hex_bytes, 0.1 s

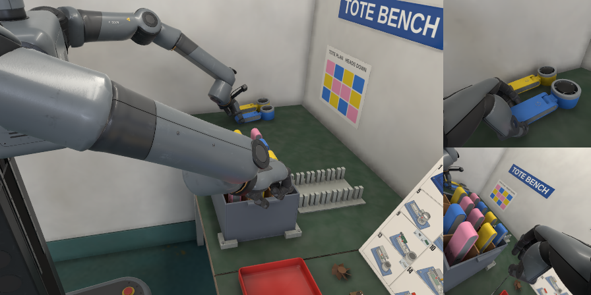R 99 439 551, 27 94 22, 74 -35 58, 18, tips 17 29 123, 25 64 124, 6 64 124, -13 41 66. L 74 598 1296, 48 87 13, 23 1 -97, 38, tips 17 -18 124, 26 -73 125, 6 -71 125, -13 -40 67. Base. Camera 1403, 0 50 87, 100 1 0

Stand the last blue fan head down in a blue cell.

800800800800800800D03800800800800800800800800800800800800800800800800800800CAD80D7667CD7F984A7EC8008497E78028017E9800800800
